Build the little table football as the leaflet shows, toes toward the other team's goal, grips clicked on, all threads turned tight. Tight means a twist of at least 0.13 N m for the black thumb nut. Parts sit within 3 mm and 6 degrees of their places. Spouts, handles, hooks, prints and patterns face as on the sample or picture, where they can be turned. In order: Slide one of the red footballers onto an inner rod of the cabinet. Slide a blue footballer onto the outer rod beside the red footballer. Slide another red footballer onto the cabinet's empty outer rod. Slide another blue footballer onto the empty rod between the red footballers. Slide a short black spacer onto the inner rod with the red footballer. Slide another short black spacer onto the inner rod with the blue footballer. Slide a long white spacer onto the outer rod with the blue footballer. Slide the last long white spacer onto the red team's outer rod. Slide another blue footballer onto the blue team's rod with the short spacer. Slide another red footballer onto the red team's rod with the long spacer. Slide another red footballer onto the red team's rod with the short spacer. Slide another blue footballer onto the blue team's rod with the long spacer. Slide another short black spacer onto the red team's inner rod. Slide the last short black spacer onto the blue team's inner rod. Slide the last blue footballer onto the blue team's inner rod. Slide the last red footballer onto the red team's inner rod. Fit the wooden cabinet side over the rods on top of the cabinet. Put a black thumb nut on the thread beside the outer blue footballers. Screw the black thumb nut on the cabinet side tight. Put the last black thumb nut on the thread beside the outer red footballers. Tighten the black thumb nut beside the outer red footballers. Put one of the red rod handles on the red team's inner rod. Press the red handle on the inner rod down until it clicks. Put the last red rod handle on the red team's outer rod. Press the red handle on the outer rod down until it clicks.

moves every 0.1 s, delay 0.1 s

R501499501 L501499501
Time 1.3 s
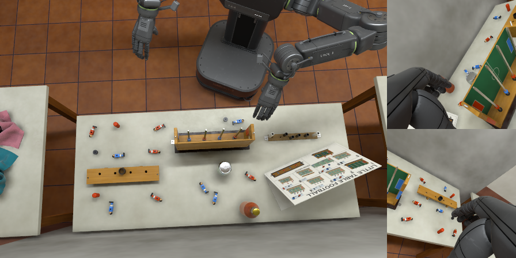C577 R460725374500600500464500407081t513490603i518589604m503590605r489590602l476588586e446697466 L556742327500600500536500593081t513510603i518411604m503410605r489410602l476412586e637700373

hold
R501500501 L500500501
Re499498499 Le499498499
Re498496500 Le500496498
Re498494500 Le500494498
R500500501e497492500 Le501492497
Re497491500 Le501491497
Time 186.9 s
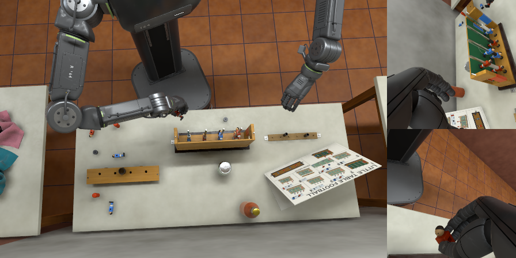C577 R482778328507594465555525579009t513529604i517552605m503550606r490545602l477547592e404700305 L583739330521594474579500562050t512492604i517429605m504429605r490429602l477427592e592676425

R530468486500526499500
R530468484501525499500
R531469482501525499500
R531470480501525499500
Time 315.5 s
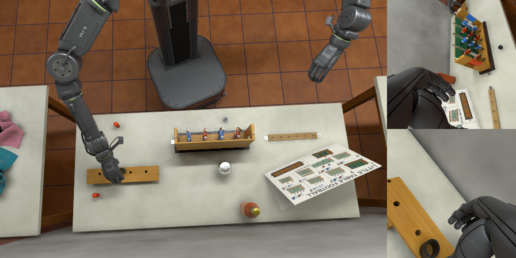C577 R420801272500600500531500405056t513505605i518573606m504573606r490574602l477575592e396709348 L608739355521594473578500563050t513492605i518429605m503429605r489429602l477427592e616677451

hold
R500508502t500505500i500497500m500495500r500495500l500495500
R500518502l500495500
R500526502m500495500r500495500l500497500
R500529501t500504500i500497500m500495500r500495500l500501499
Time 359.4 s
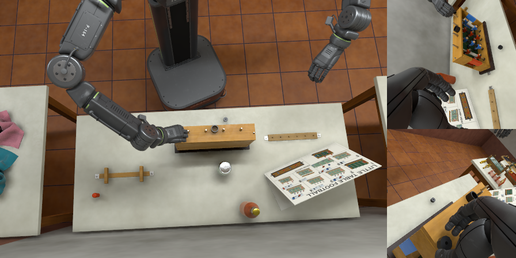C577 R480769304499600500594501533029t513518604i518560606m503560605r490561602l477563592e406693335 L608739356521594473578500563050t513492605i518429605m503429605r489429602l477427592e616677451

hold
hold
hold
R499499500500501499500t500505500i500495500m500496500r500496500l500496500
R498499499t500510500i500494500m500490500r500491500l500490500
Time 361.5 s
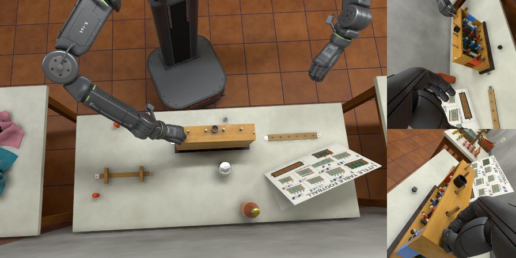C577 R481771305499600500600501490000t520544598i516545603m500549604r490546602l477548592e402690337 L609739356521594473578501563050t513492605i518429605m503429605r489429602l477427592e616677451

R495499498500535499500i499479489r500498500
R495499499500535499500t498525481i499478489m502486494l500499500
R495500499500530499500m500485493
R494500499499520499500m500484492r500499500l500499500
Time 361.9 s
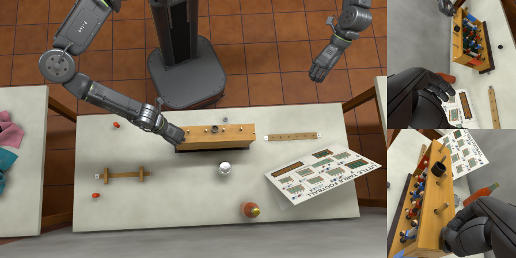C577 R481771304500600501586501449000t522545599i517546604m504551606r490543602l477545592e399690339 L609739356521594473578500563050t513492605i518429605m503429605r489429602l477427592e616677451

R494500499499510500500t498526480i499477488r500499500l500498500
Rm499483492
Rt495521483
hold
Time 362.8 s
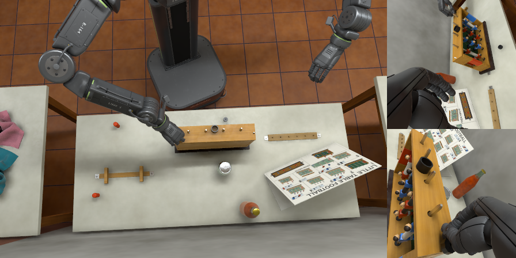C577 R481771303501600500580499440000t524549597i517544604m508549606r490541602l477543592e399692339 L608739355521594473578500563050t513492605i518429605m503429605r489429602l477427592e616677451

Rt496520481
R496497501t497519483i498481491
R496491502t494506493i497491497m496492495r499506501l499505500
R496485502t491483503i498508502m496504498r500511500l499511500
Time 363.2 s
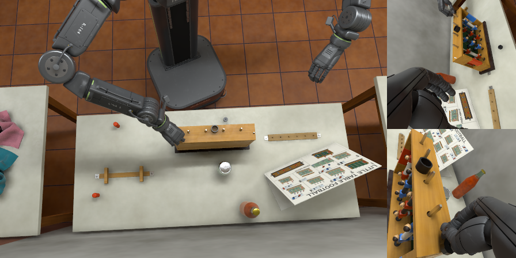C577 R481770303501600500580499440000t526548596i518544605m508548606r490541602l477543592e399692339 L608739355521594473578500563050t513492605i518429605m503429605r489429602l477427592e616677451

Rt490470505i499517503m496510499r500514500l500518500
R496491501t492472505i501518503m498512500r500514500l500513500
Rt495482503i501511501m499508501l501508499
Rt497493502l501503499
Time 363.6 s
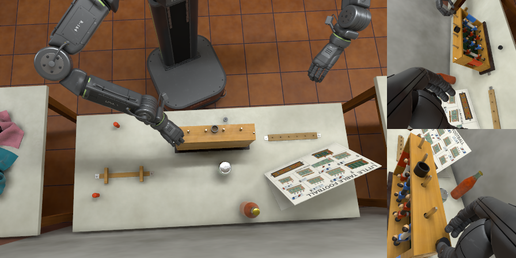C577 R480766304501600500579499439025t516522601i516560608m503559605r490557602l476559592e398690340 L608738356521594473578500563050t513492605i518429605m503429605r489429602l477427592e616677451

R500500500
Ri501499499l500501500
R499500502500490500500t499500501i501500499m500501500r500501500l500501500
R499500502500477500500
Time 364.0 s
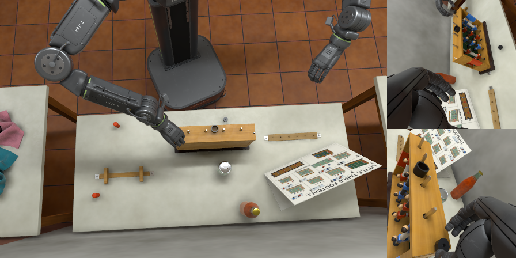C577 R481767304500600500580500440030t514518603i517560607m503560605r489560602l477562591e398690340 L608739355521594473578500563050t513492605i518429605m503429605r489429602l477427592e616677451

R499500501500465500500
R499499499499460500500t500500501
R500498498499459499500t499501501i501499499
R501498499499458499500
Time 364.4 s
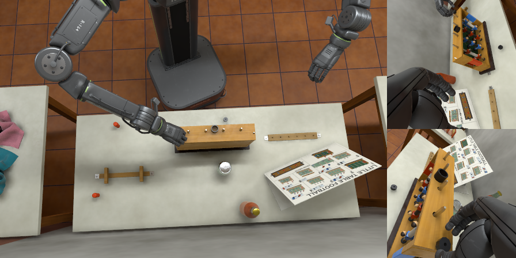C577 R480767304499600500596501473031t513518604i517561606m503561605r489561602l477562591e400686338 L608739355521594473578500563050t513492605i518429605m503429605r489429602l477427592e616677451

R501498501500457498500
R501498502500457498500
R499500501500467499500
R497503500500480500500
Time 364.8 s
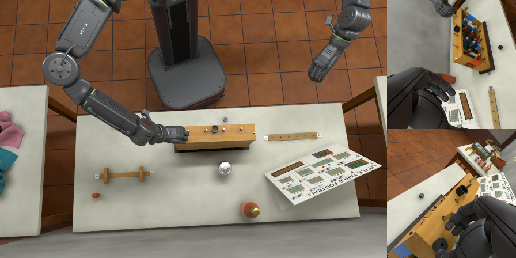C577 R481767303501600500597499524029t512519604i518560605m503561605r489561602l477562591e405691335 L608739355521594473578500563050t513492605i518429605m503429605r489429602l477427592e616677451

R496508500e508503496
R497512500
R498511501
hold
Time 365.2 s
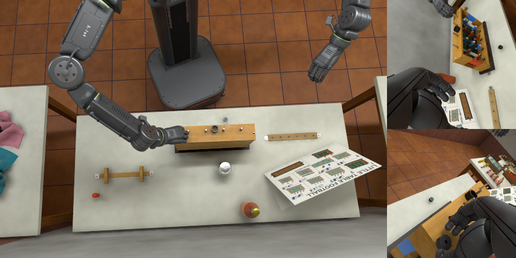C577 R480770303500600500595500531029t512519604i518560605m503561605r489561602l477562591e407692334 L608739356521594473578500563050t513492605i518429605m503429605r489429602l477427592e616677451

hold
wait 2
Rt500503500i500496500m500496500r500496500l500496500
Rt500509500i500491500m500491500r500490500l500495500
Rt501506499i499497499m500498499r500494500l500495500
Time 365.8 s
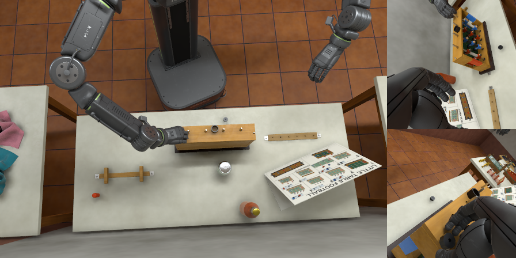C577 R480771303500600500595500531026t512520604i518558605m503559605r489559602l477560591e407692334 L608739355521594473578500563050t513492605i518429605m503429605r489429602l477427592e616677451

Rt500499500i500499500m500499500
Rt500498500i500496500m500496500r500497500l500496500
Ri500497500m500496500l500496500
Ri500495500m500495500l500496500
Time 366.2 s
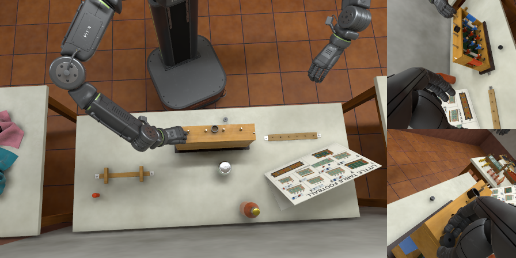C577 R480771303500600500595500531019t512522604i518553605m503554605r489552602l477555591e407692334 L608739355521594473578500563050t513492605i518429605m503429605r489429602l477427592e616677451

Rt501514497i499493498m500498499r500497500l500496500
Rt504531487i499484494m500494497
Rt505537480i499480490m501491495
Rt505536480i499479490
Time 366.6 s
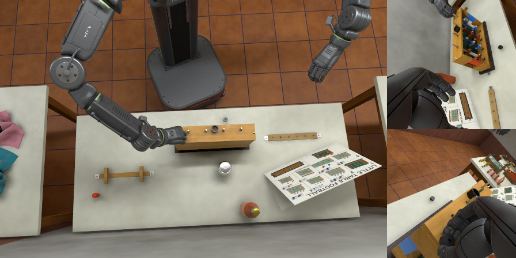C577 R479771303500600500595500531012t512526604i518551605m503551604r489549603l477551591e407693334 L608739355521594473578500563050t513492605i518429605m503429605r489429602l477427592e616677451

Rt507537477i499477488m501489494
Rt507536478
Rt506534480i498478489m500489495
Rt506532483i498480491
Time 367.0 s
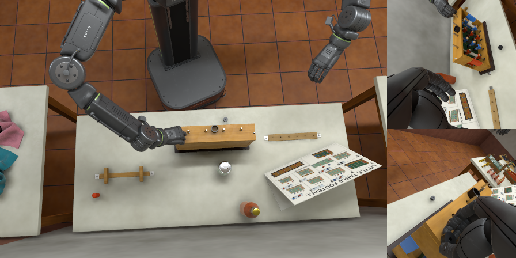C577 R479771303500600500595500531011t512528603i519550605m503552604r489549602l477550591e407693334 L608739355521594473578500563050t513492605i518429605m503429605r489429602l477427592e616677451

Rt505529485i498482492m501491496
Rt505528486i497485493
R502499501500508500500t507535479i495482491m502488495
R502499501500519500500t507536478i493483491m501487494
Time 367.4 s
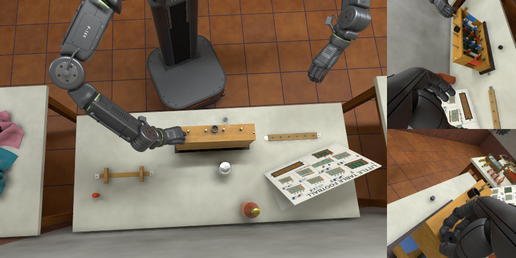C577 R479771303500600500595500530010t512528603i521548604m503552604r489549602l477550591e407692335 L608739355521594473578500563050t513492605i518429605m503429605r489429602l477427592e616677451

R502499500500528500500t508540475i495477488m501483493r500497500l500497500
R502499499500533500500r500496500l500496500
R502499499499535500500e493482501
R501499499499536500500
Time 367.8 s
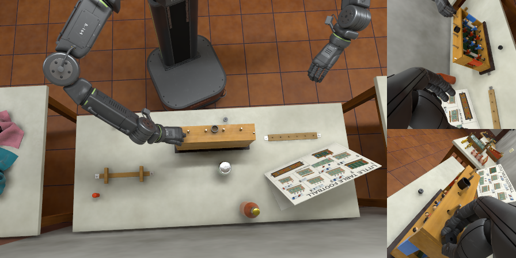C577 R479771304499600500600501502009t508528603i520547604m505554606r489546603l477547592e404691336 L608738356521594473578500563050t513492605i518429605m503429605r489429602l477427592e616677451

R501499499500536499500t515539475i496480489m499480490e495485501
R501499498500535499500
R501499497500528499500t519539475i497483491
R500498497499518499500
